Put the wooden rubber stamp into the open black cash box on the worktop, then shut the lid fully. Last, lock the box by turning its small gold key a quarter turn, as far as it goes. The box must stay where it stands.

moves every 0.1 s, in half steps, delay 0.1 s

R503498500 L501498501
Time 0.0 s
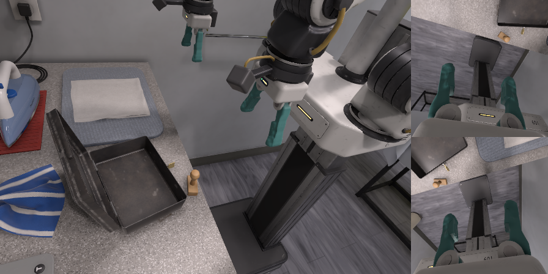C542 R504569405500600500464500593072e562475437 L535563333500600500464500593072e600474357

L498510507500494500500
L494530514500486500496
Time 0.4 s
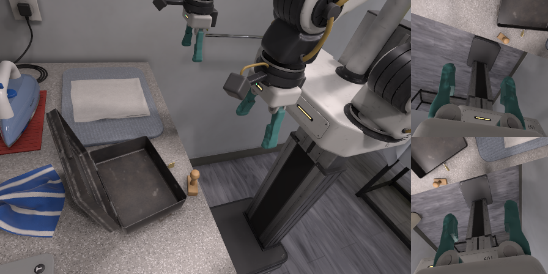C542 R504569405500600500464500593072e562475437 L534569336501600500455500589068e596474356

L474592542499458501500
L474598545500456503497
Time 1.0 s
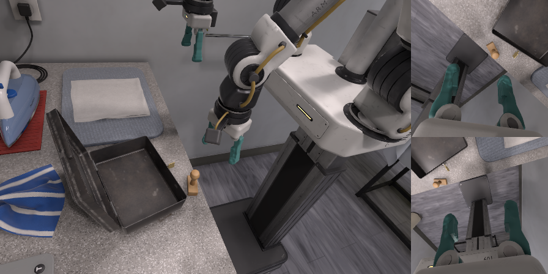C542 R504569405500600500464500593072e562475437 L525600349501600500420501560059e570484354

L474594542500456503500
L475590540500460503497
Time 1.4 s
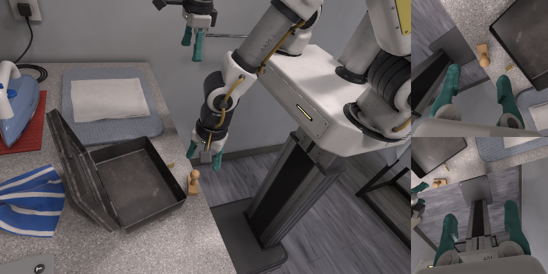C542 R504569405500600500464500593072e563475437 L519618357501600500406501535056e556497359

L495526513
L500508506501496501500
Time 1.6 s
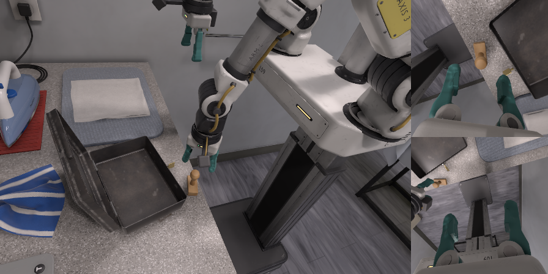C542 R504569405500600500464500593072e563475437 L518621358500600500405500530056e554499360

L501500501
hold
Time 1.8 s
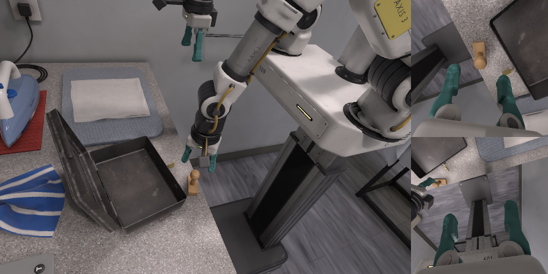C542 R504569405500600500464500593072e563475437 L518621358500600500405500530056e553499360

hold
hold
hold
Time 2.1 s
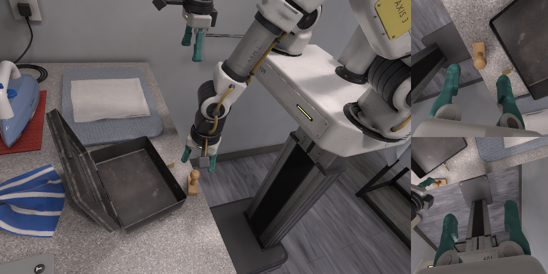C542 R504569405500600500464500593072e562475437 L518622358500600500405500530056e553499360

hold
L506498500
hold
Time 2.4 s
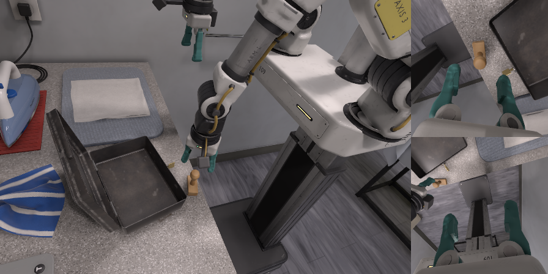C542 R504569405500600500464500593072e562475437 L518621358500600500405500530056e554499360

L503498500
hold
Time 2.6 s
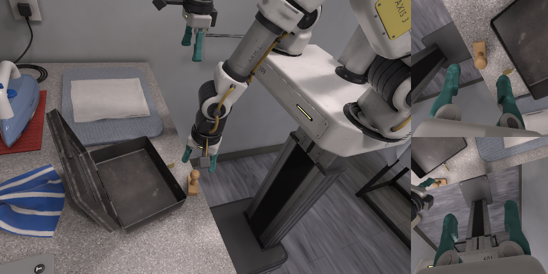C542 R504569405500600500464500593072e562475437 L518621358500600500405500530056e554499360

hold
L503518500500500500497
L501540501500500500493
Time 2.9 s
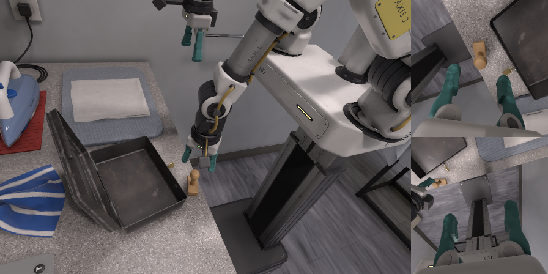C542 R504569405500600500464500593072e562475437 L518623358500600500405500530056e553500360

L501558501
L500560500499500501493
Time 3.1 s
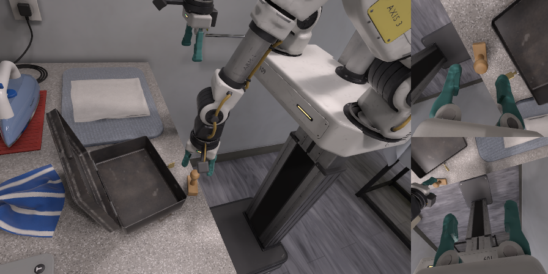C542 R504569405500600500464500593072e562475437 L518629358501600500405500530049e550505360

L501552499
L503536500
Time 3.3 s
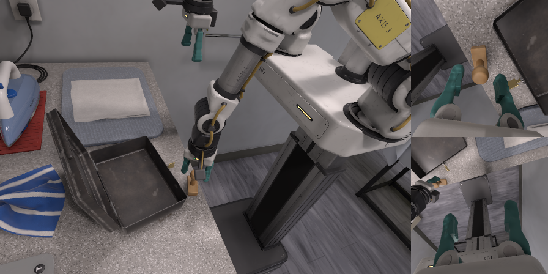C542 R504569405500600500464500593072e563475437 L518635358501600500405501530046e547510360

L503518500
hold
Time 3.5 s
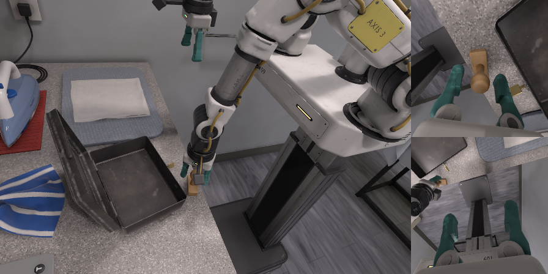C542 R504569405500600500464500593072e563475437 L518637358500600500405500530046e546512360

hold
L501498501500500500460
L501498501500500500460
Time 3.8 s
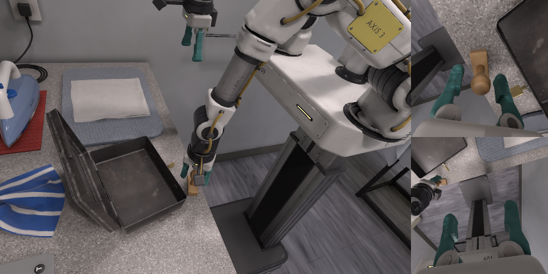C542 R504569405500600500464500593072e563475437 L518637358500600500405500530046e546512360

L503498500500500500460
hold
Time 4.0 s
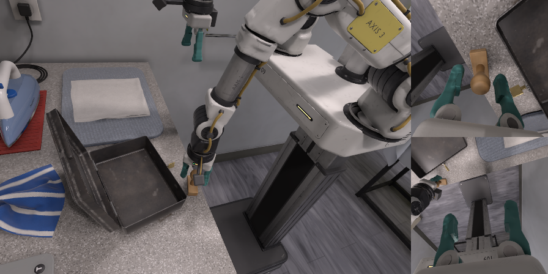C542 R504569405500600500464500593072e563475437 L518637358500600500405500530046e546512361

L501500499500500500460
hold
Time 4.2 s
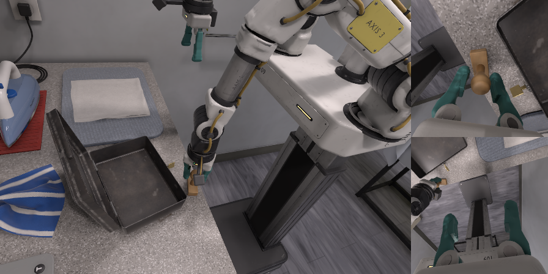C542 R504569405500600500464500593072e563475437 L518637358500600500405500530018e546512360

hold
hold
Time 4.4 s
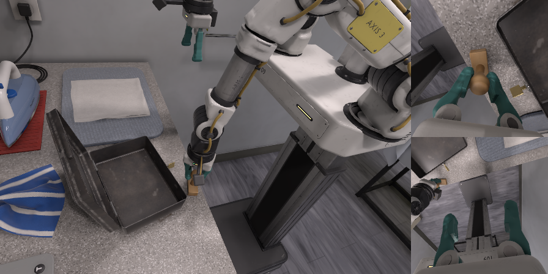C542 R504569405500600500464500593072e562475437 L518637358500600500405501530018e546512360

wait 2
L500476500501496501500
L497452500501490501500
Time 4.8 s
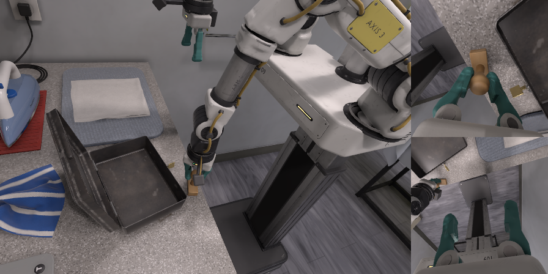C542 R504569405500600500464500593072e562475437 L518637358500600500405501530018e546511360

L494424500500484500500
L487410498500478500500
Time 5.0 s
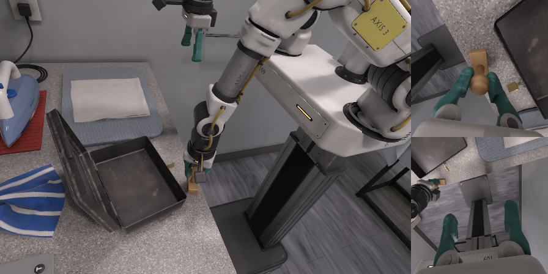C542 R504569405500600500464500593072e562475437 L518631358500600500403500525018e550505361

L469418494500468500500
L448438489499458499500
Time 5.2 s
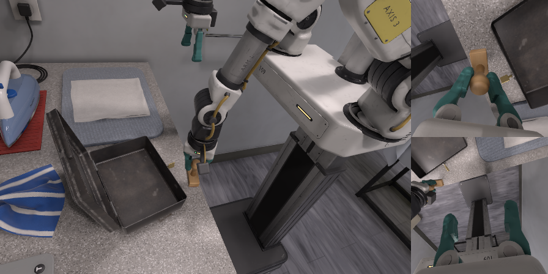C542 R504569405500600500464500593072e563475437 L516622358499600500401499517018e553499362

L432464487499454499500
L423482486500452500500
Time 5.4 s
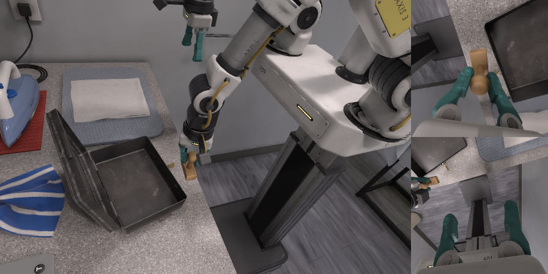C542 R504569405500600500464500593072e562475437 L510616357500600500400500501018e553500363

L423494486501450501500
L424502484500450503500
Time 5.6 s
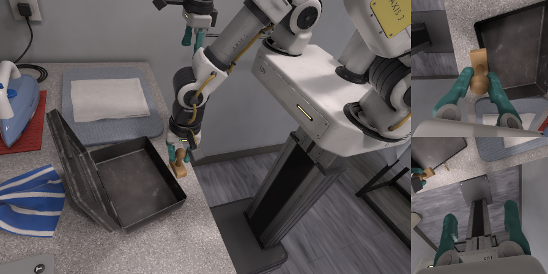C542 R504569405500600500464500593072e562475437 L501615355501600500401501484018e550504364

L430512487499452501500
L437526489499456501500
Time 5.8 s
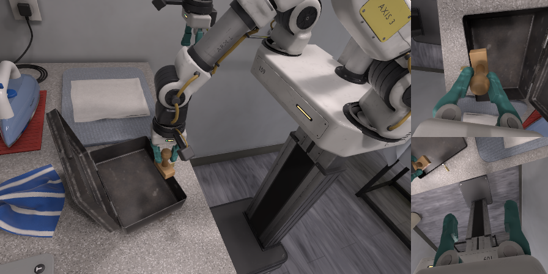C542 R504569405500600500464500593072e563475437 L494616353501600500406501467018e547510365

L456548492500464503500
L475564494500474503500
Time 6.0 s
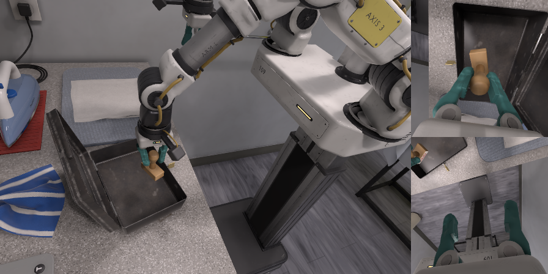C542 R504569405500600500464500593072e563475437 L487619352501600500412501453018e544517365

L492560497500484503500
L499544499500492503500
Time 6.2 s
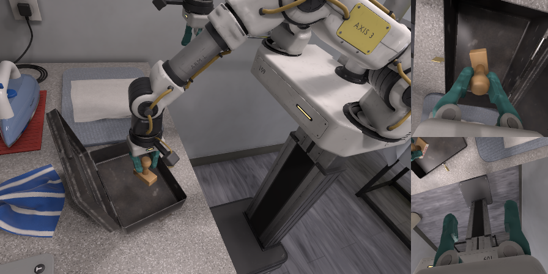C542 R504569405500600500464500593072e563475437 L485626352501600500416501446018e542523365

L503522500
L503508500
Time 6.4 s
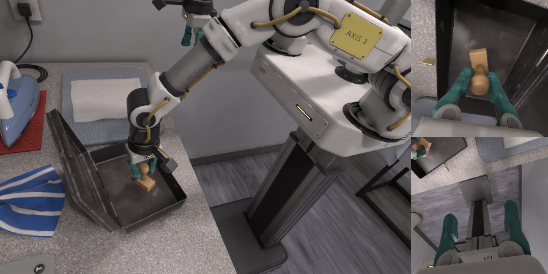C542 R504569405500600500464500593072e563475437 L485630352500600500417500444018e541525365

L503500500500500500500
hold
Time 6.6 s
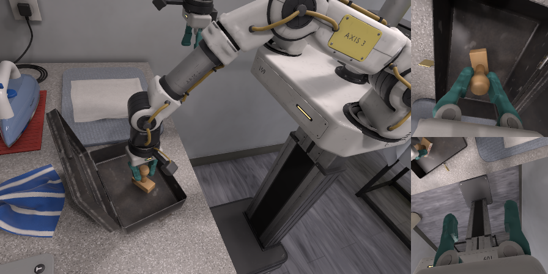C542 R504569405500600500464500593072e563475437 L485631352500600500417500444018e541525365

hold
L501510499
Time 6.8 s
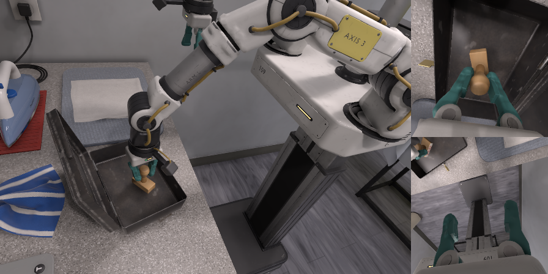C542 R504569405500600500464500593072e563475437 L485631352500600500417500444018e541525365

L501522499
L503526500
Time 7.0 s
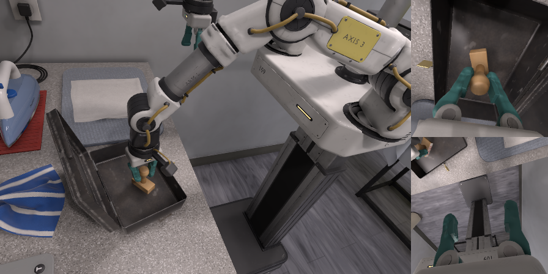C542 R504569405500600500464500593072e563475437 L485633352501600500417500444018e541527364

L503522500
L503512500
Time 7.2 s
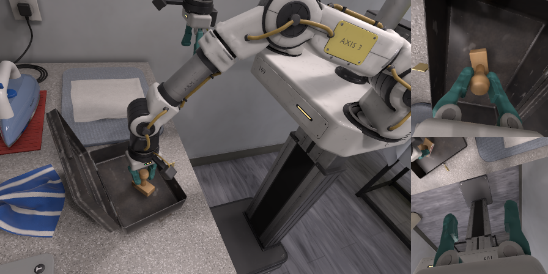C542 R504569405500600500464500593072e563475437 L485636352500600500417500444018e540529364

L503504500500500500528
hold
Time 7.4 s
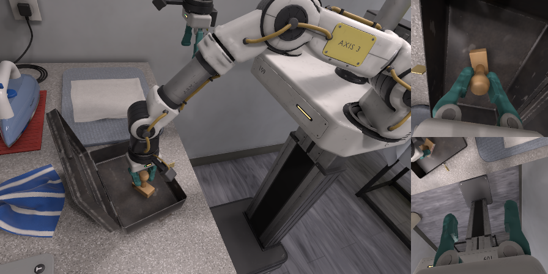C542 R504569405500600500464500593072e563475437 L485636352500600500417500444018e540529364

hold
hold
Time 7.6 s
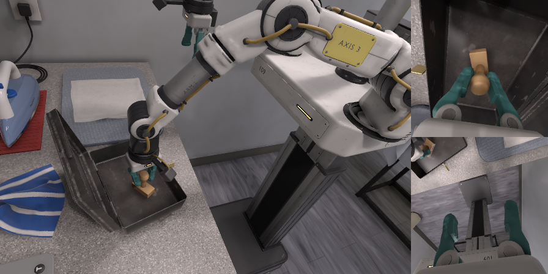C542 R504569405500600500464500593072e563475437 L485636352501600500417500444022e540530364

hold
hold
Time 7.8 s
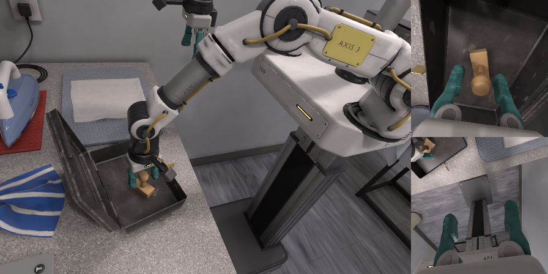C542 R504569405500600500464500593072e563475437 L485636352501600500417500444046e540530364

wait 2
L503472500
L501444499
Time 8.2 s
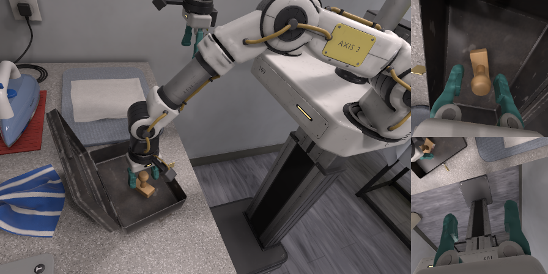C542 R504569405500600500464500593072e563475437 L485636352501600500417500444046e540528364

L496416493498500504503
L490402484496500507503
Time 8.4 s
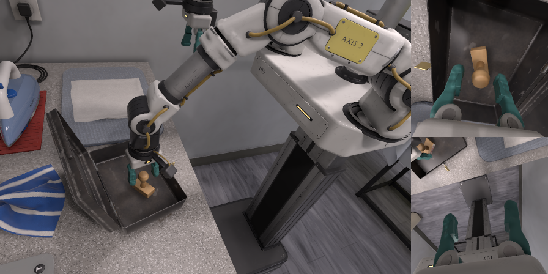C542 R504569405500600500464500593072e563475437 L485629352500600500417500444046e542522365

L478396468491500511503
L467402454490500515500
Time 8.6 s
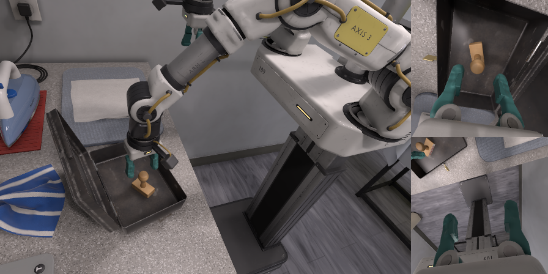C542 R504569405500600500464500593072e563475437 L483619350497600498417496444049e544515365

L460406447487500518500
L459408445485498519500
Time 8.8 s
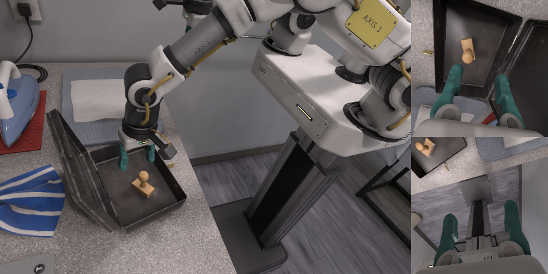C542 R504569405500600500464500593072e563475437 L479609345491599494418489445049e546511364

L457408444485500522500
L453414442487500521500
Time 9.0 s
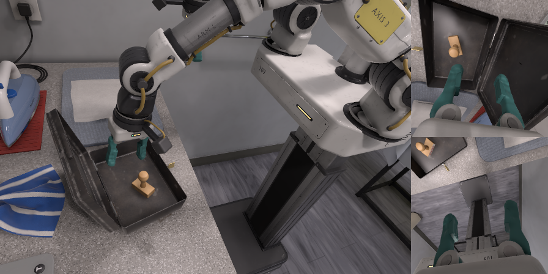C542 R504569405500600500464500593072e563475437 L475600339484598489419480445049e548507364

L443440438485500519500
L433470439487500518500
